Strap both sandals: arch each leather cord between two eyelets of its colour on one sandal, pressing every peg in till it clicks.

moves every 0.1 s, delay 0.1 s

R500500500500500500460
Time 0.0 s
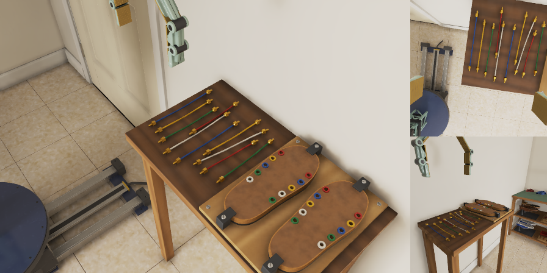C549 R469620418500600500564500424176e381457416

R499502495500501500460
R498506487501502499460
R497511476502503498460
R495515467503504496460
R493518460503505496460
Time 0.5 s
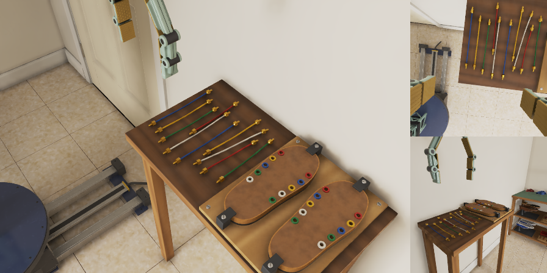C549 R468623411502600502562500422139e381457413

R492521454503506495460
R493522450503506495460
R492523449503506495460
R492522450503507495460
R492522450502507494460
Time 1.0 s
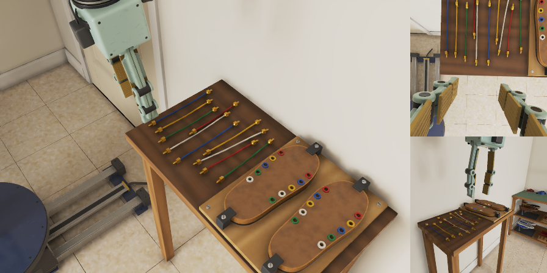C549 R464634387511599508554501416067e382458398

R491522450502507494460
R491523450501507494465
R492523450501507495500
R492522450501506495500
R492522451501506495500
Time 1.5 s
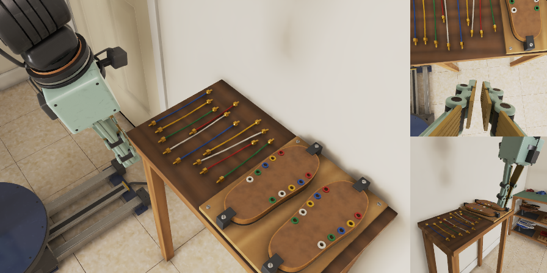C549 R460645364521597511544501410010e384463378

R493521454501506495500
R494518460501506495500
R495515466500505496500
R496511475499504497500
R498508482499503498500
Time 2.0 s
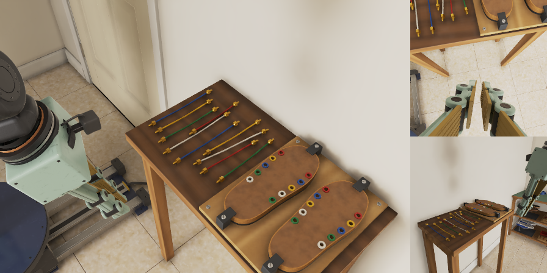C549 R456655340530594513535501406010e384470360

R499505489
R499502495
hold
hold
hold
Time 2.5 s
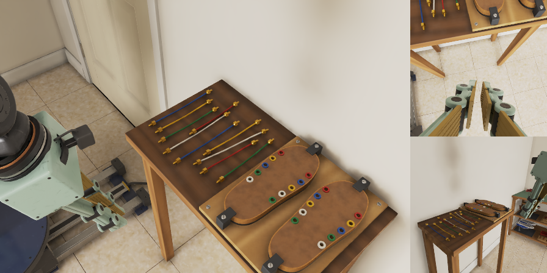C549 R456657336532594511533500406010e384472356

B502500500
R500500500500500499500 B509500500
B519500500
B529500500
B537499500
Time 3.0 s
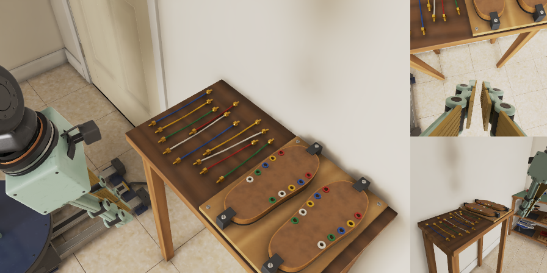C549 R459657339533594511533500406010e387472358

B545499500
B552500500
B558500500
B563499500
B567499499
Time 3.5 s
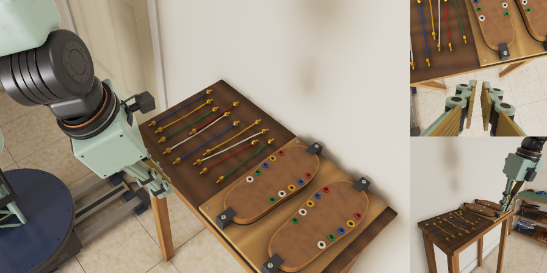C549 R479657356533594511533500406010e405472373

B568499500
B569499500
B568499500
B567500499
B563500500
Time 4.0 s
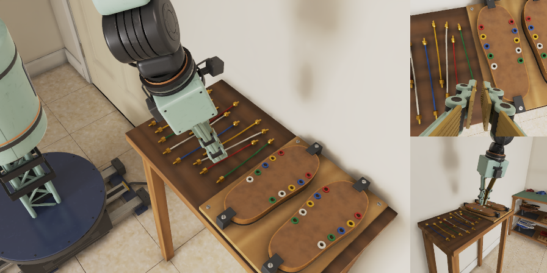C549 R506657378533594511533500406010e432472395

B558499500
B552499500
B546500500
B538500500
B530499500
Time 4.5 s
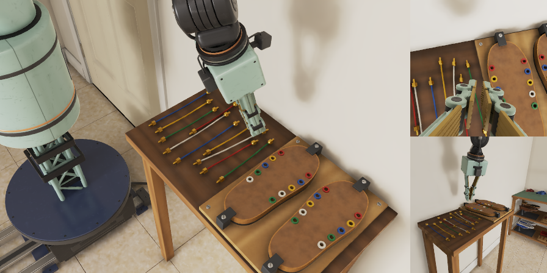C549 R527657396532594511533500406010e455472414

B520500500
B510500500
hold
hold
hold
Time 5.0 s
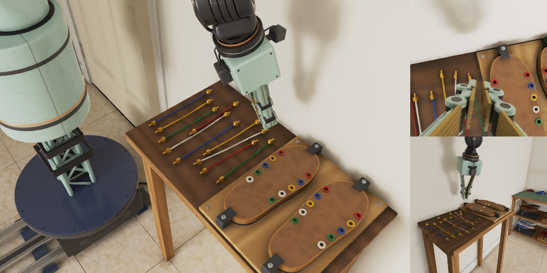C549 R533657400532594511533500405010e462472420

hold
hold
hold
hold
hold
R498502503498498501500
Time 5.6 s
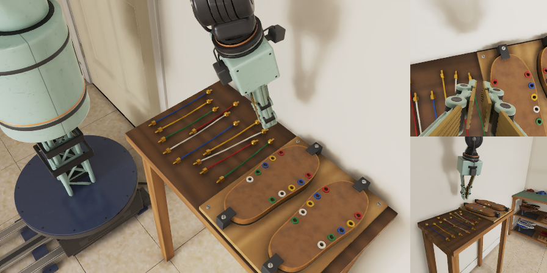C549 R533657400533594511533500406010e462472419

R496503506495496503500
R494504510492494504500
R494504511490493504500
R495504513488491504500
R496503514486489504500
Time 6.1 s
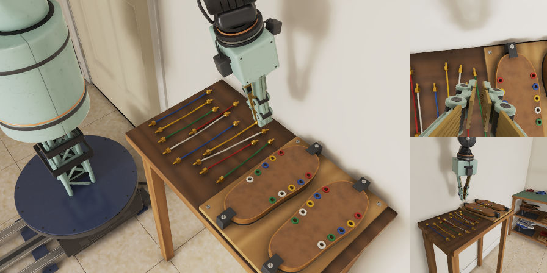C549 R531659403528596505540493409010e464471425

R495503517486488502500
R494505517487488501500
R492506513490491500500
R494505510493493499500
R494504509496494498500
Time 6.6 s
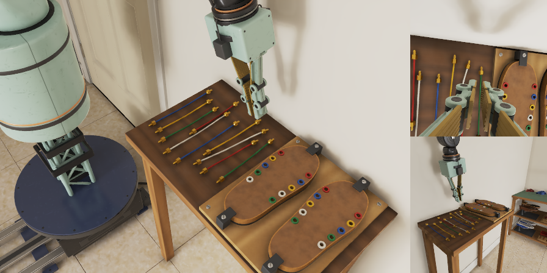C549 R528660411526596488558474423010e467469437

R495504509497494497500
R495504509497494497500
R495504510497493496500
R493504514499493495500
R492504515501492494500
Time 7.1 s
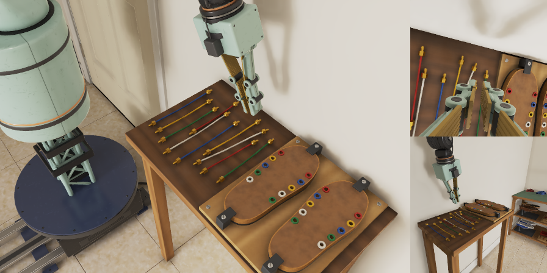C549 R526662416532593485564466431010e469469440

R493503515503493493500
R494504513506494492500
R493504512509495492500
R493504511512496491500
R493504511515497491500
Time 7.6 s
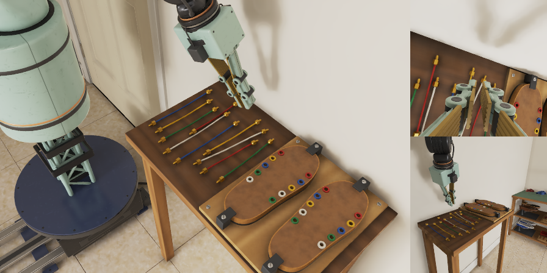C549 R522664423545589496567463435010e469471435

R493505509518497491500
R493505508519498492500
R493505507520498493500
R494505507520498493500
R494505506520498493500
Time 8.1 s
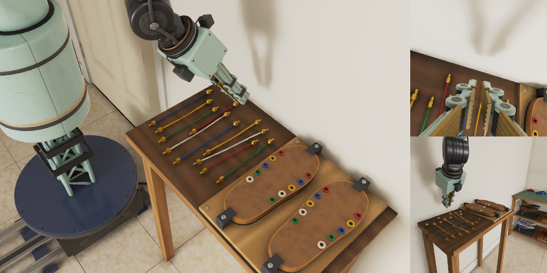C549 R520666428556581519564472429010e468479415

R494505506520498493500
R494506506519498493500
R494507506519497493500
R494508507518497494500
R494509508517497494500
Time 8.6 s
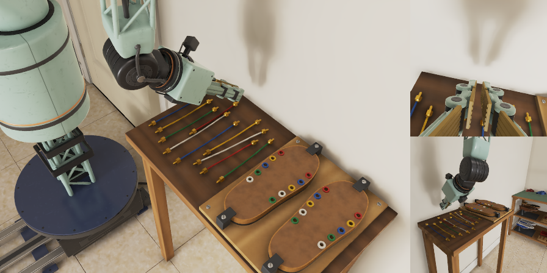C549 R516668433564562546564490424010e468496391

R495513511513498496500
R497518513509499498500
R500519511505499499500
R502517506
R502511502
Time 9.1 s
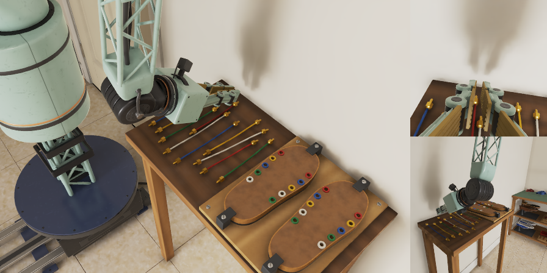C549 R515676438565550557566500425010e473516377

hold
hold
R501509501
R503519502499499500500
R503521502
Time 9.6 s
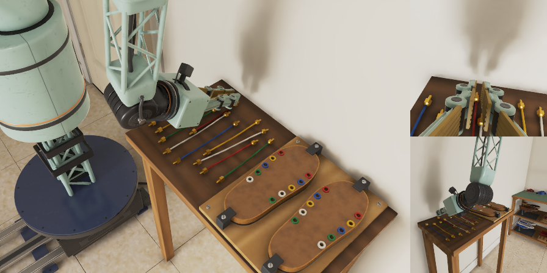C549 R515680439565550557566500425010e475520376

R501515500
R499508500
hold
R500502500499500501495
R500503500499500501495
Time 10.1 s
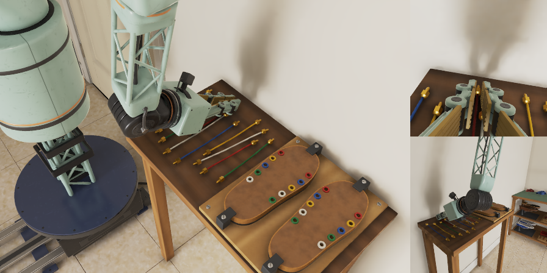C549 R516685439565549558567500426010e478527374

R500503500499500501495
hold
hold
R501502499
hold
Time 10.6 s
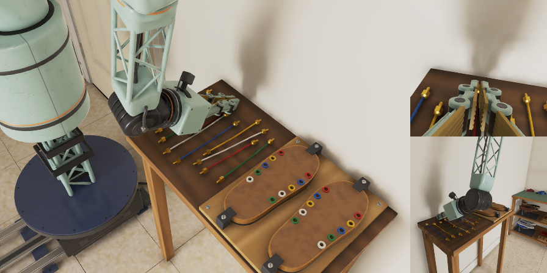C549 R516685439565550558567500426003e478527374

hold
hold
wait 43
R500494499
R500483497
R500470496498501500500
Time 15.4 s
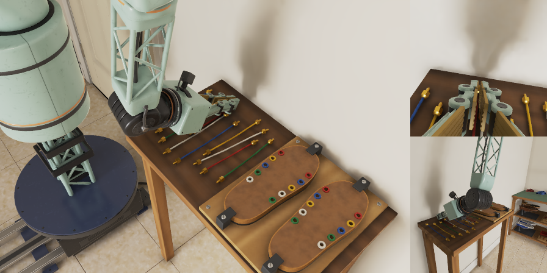C549 R516683439564550558567500426003e477526374

R501463494497502501500
R502464494495503505500
R502468494494504509500
R503471495493506510500
R503471495492507511500
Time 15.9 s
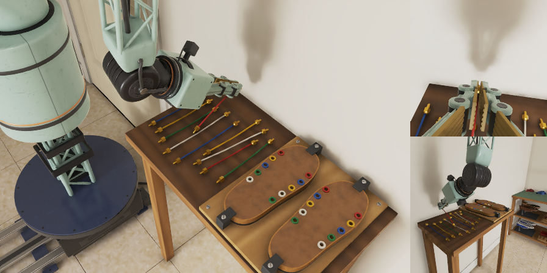C549 R516666436563559550563500422003e469501386

R504472496491508511500
R505470494491509510500
R505468492490511510500
R507467490490513509500
R509467488490515508500
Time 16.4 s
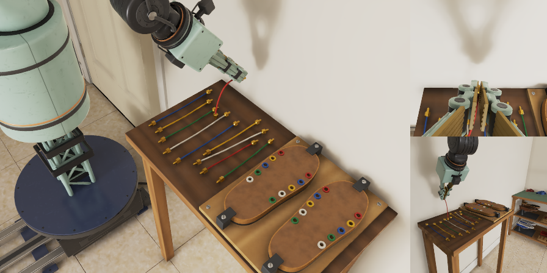C549 R518653433558574533552498414003e458472413

R512471484490516507500
R514474482491517506500
R517478480492518505500
R518482477493518505500
R519485476495519505500
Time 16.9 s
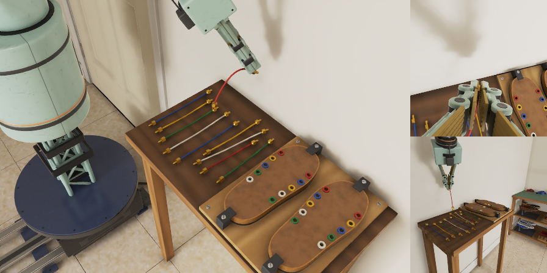C549 R525637424553585504524490403003e446455438

R520488475497519505500
R521490474499519504500
R522492474500519504500
R523495473501519503500
R523496472502518503500
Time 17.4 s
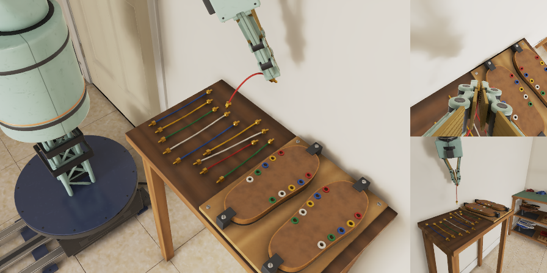C549 R535633412544589487492489401003e446453445

R522497471503518503500
R521497471503518503500
R522498470503519503500
R520500471503519503500
R519503474504519502500
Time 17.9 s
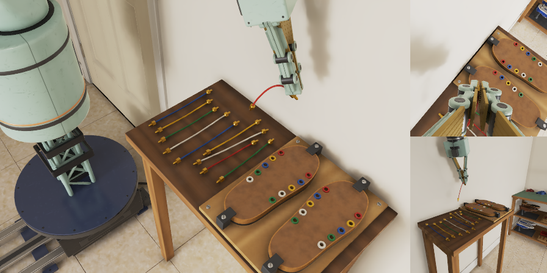C549 R545633399532593480461494408003e454458443

R518505476504518502500
R517507476505517502500
R517509478507517502500
R515510479508517501500
R515512481508516501500
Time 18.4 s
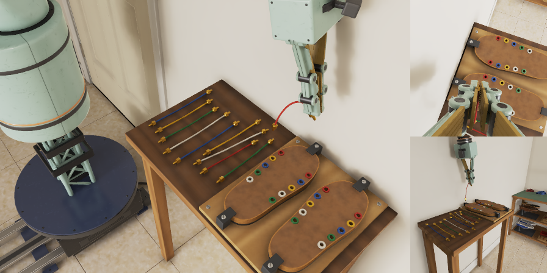C549 R554636387521596483434501425003e463466436

R514514482509516501500
R514516483509516502500
R513517484510515502500
R512516486510515502500
R510516485510516502500
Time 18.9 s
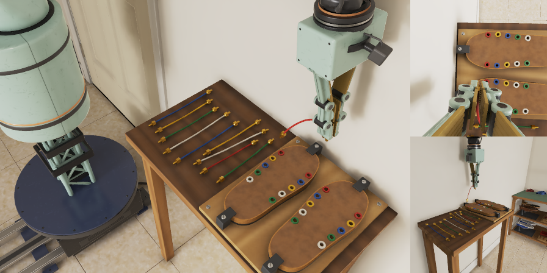C549 R561643378513599495415508448003e473478425

R510516486510515502500
R511516486511515502500
R511516485511515502500
R513519482512513504500
R516523477513510505500
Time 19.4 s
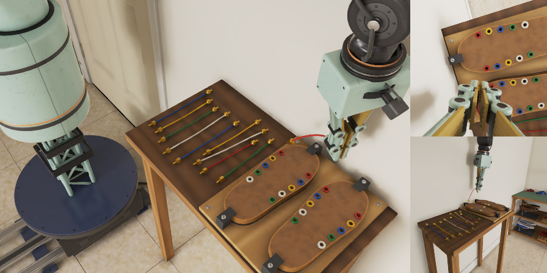C549 R566652370507599511404510475003e481492412

R518524473514507505500
R516520474513504505500
R515516475512502505500
R513515477511501504500
R511513480511499504500
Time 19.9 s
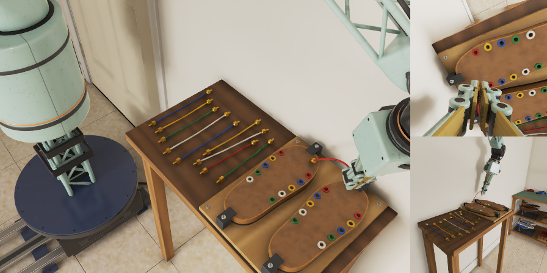C549 R574661358498595532401503485003e491522393

R509511482510499503500
R510513481508499502500
R510514480506499501500
R509514483504499500500
R507513487
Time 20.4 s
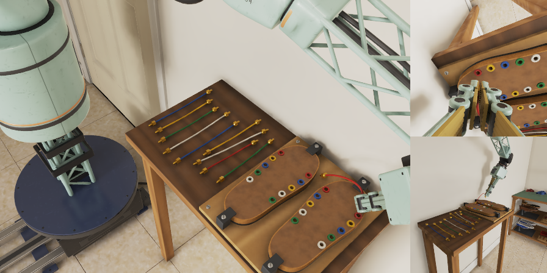C549 R579667347492589545401499484003e497555380

R504508493
hold
hold
hold
R500503500
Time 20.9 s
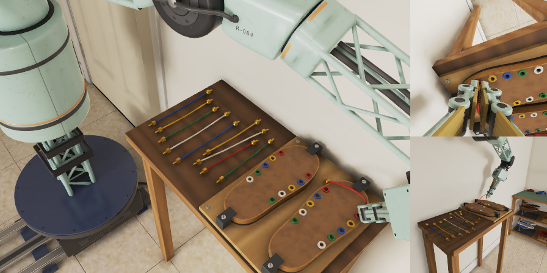C549 R581670345492588546401500484003e498567378

R499505500
R499506500
R499505500
R500505500
R500506500
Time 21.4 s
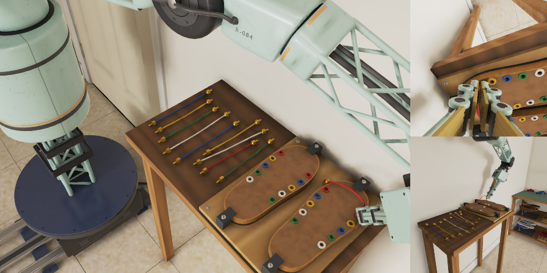C549 R580672345492588546401500484003e498567377

R500507500
R500508501
R500510501
R500510502
R499513502
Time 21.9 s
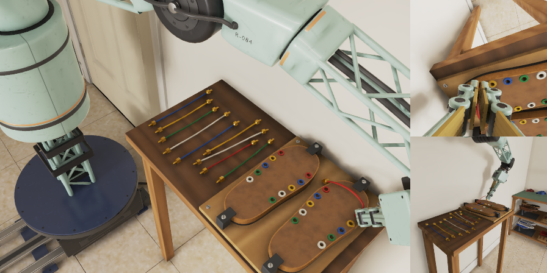C549 R580674345493588546401500484003e498569377

R499515503
hold
hold
hold
R500505501
R500500500
